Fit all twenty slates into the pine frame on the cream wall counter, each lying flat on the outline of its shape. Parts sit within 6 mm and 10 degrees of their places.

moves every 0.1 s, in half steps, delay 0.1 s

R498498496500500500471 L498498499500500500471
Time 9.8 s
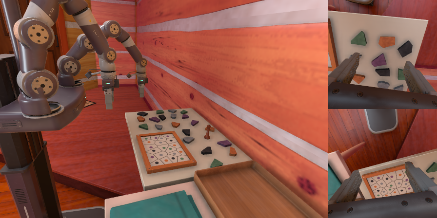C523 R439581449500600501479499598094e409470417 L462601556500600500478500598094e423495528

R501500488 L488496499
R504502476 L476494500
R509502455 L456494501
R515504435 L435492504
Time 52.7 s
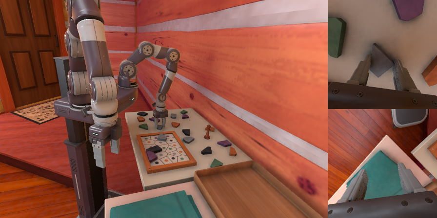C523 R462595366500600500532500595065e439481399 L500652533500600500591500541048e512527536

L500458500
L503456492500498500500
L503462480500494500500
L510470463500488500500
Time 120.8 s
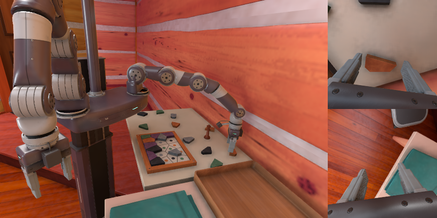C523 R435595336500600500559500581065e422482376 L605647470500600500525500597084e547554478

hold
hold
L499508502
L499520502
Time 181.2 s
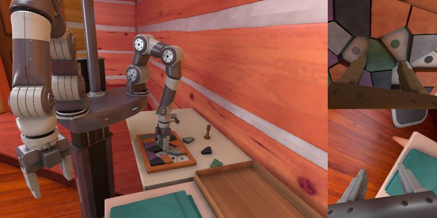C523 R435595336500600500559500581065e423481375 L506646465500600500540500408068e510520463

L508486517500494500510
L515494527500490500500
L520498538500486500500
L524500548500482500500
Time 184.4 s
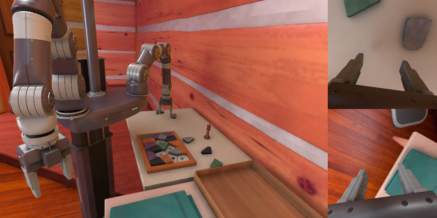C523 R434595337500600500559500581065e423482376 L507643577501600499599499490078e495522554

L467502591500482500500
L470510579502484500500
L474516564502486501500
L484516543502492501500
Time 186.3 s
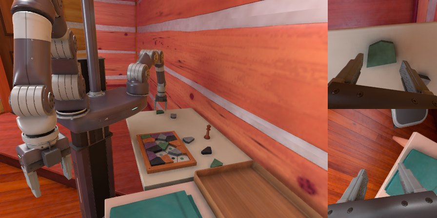C523 R434595337500600500559500581065e423482376 L499647600501600500600499506078e488533562

L499522496
L500522498
L500514500
hold
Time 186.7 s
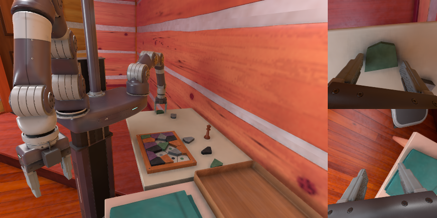C523 R434595337500600500559500581065e423482376 L499652600500600500600500506078e488538562

hold
L499498496500500500481
hold
L500498498
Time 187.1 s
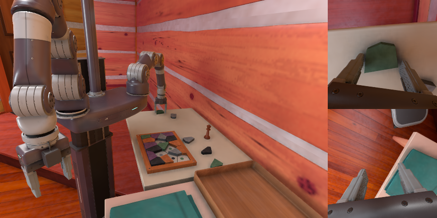C523 R434595337500600500559500581065e423482376 L499652600501600500600499506067e488538562

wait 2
L500498498500500500492
hold
Re500500498 L500496498e498504490
L500480498e497492486
L500460498
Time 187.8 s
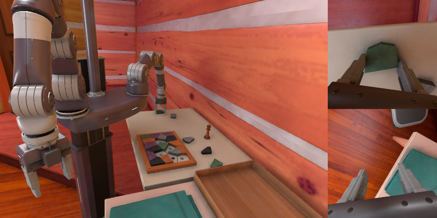C523 R434595337500600500559500581065e423482376 L499652600501600500600500506067e488539562

L500454492
L502458481
L508466465
L513476445
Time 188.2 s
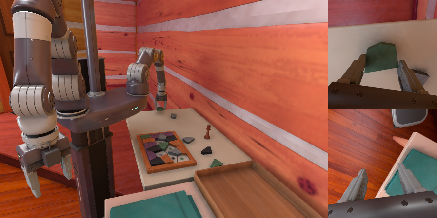C523 R434595337500600500559500581065e423482376 L499644598501600500600499506067e488531559

L518486422500502500500
L522494404
L522496398498502500500
L522498398498504500500
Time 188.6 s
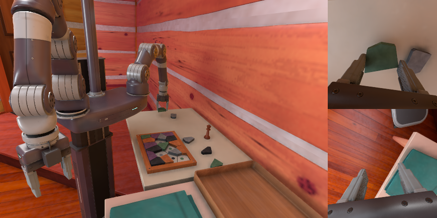C523 R434595337500600500559500581065e423482376 L503641582500600501600499505067e492522553

L522498398
L522498398
L523498400500502500500
Re498500500 L523498400500504500500e547488464
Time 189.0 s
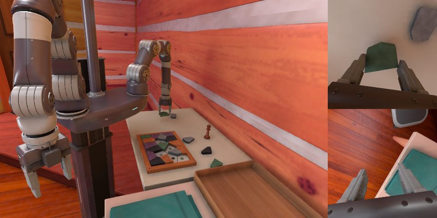C523 R435595337500600500559500581065e423482376 L509641557500600501600500503067e501516541

Re500500502 L522498398e556490468
L522500398498502500500e557494457
L520500398498502500500e554500442
L520500398e554502433
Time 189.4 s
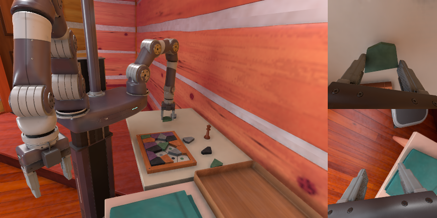C523 R435595336500600500559500581065e423482376 L513640538500600501600500502067e511514534

L522500398500502498500
L522500398498504499500
L520498398
L523498400498502500500
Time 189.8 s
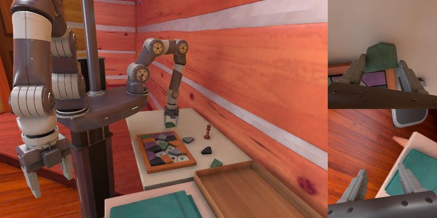C523 R435595336500600500559500581065e423482375 L519641512500600501600500500067e525514511

L523500400
L521500400498502499500
L521498400498504499500
L523498400
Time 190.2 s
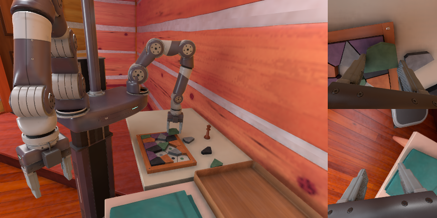C523 R435595336500600500559500581065e423482375 L524641490500600501600500498067e529514487

L523498400498502500500
L523500400498502500500
L523500402498504499500
L523498402
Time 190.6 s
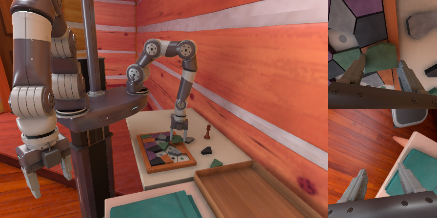C523 R435595336500600500559500581065e423482375 L528641470500600501600500497067e528514470

Re500500502 L522498406498502500500e473506439
L520500415e473510449
L518502430500502500500
L513508445
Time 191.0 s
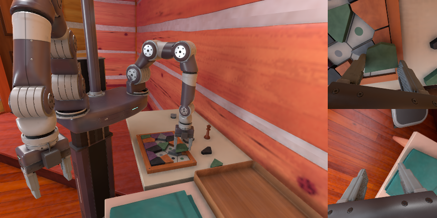C523 R435595336500600500559500581065e423482376 L533641450500600500600500495067e523515456

L510510465
L505508480
L502504493
hold
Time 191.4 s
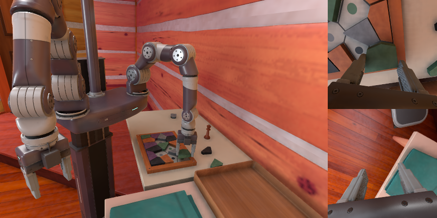C523 R435595336500600500559500581065e422482376 L535643440500600500600500494067e522519450

hold
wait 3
L499498504
L497498505
hold
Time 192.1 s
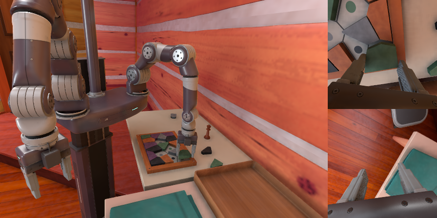C523 R435595336500600500559500581065e422482376 L535643441500600500600500494067e522519450

hold
L498502500
L498506500500502500500
L498514500
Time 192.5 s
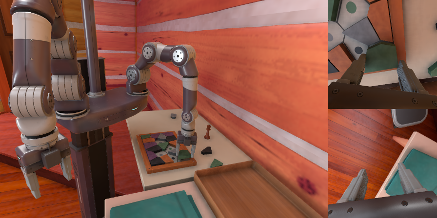C523 R435595336500600500559500581065e422482376 L535644441500600500600500494067e522519450

L496520501
L499520502
L499514502
L499506502
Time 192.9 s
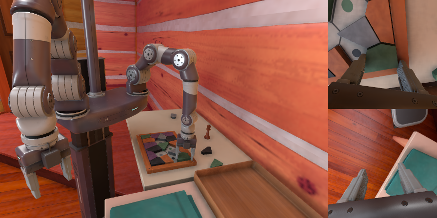C523 R435595336500600500559500581065e422482376 L535648441500600500600500493067e523523449

hold
hold
L499500502500500500510
L499500502500500500505
hold
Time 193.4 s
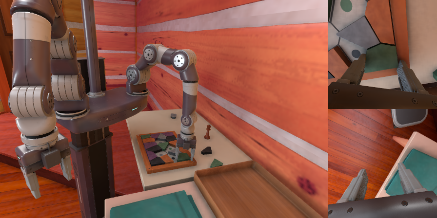C523 R434595336500600500559500581065e422482376 L535649441500600500600500493069e523524449

hold
L499488502
L499470502
L503466503500502500500
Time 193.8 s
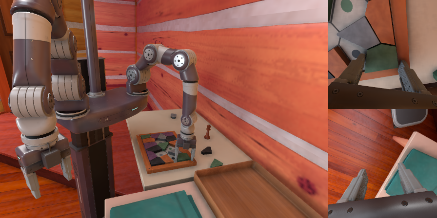C523 R435595336500600500559500581065e422482376 L535647441500600500600500493072e522521450

L510478508500506500500
L527490518500514500485
L544496530500522500500
L562498542500532500500
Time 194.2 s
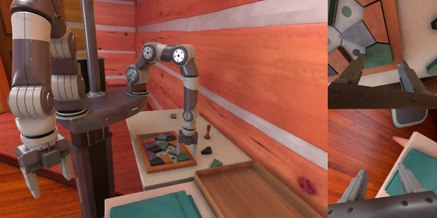C523 R434595336500600500559500581065e422482376 L538643443500600500599500488060e523519452

L579498555500540500500
L587498561500544500500
L589500561500546498500
L582504556501544498500
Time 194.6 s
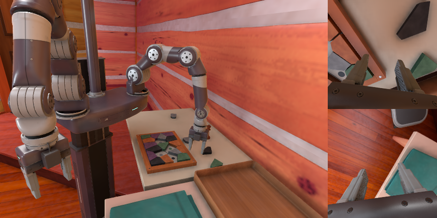C523 R435595336500600500559500581065e422482376 L557643455499600499590500456057e533522466

L572510550501538498500
L555514538501528498500
L535514524501518498500
L520510514500510498500
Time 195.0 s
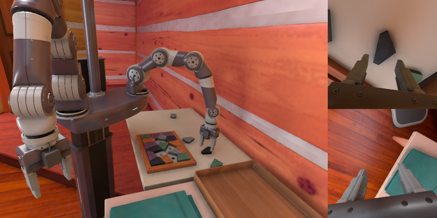C523 R435595336500600500559500581065e422482376 L570645464500600500576500435057e538527472

hold
hold
L498498500
hold
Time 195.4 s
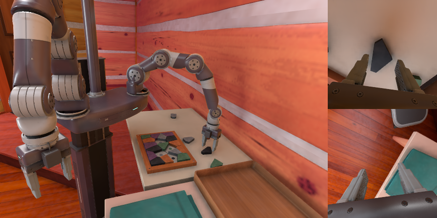C523 R435595336500600500559500581065e422482376 L573647466500600500573500432057e539529473

L498504500
L498516500
L498520500
L499516502
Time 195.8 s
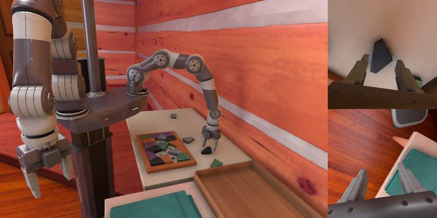C523 R435595336500600500559500581065e422482376 L573648466500600500573500432057e539531473

L499510502
L498504500
hold
hold
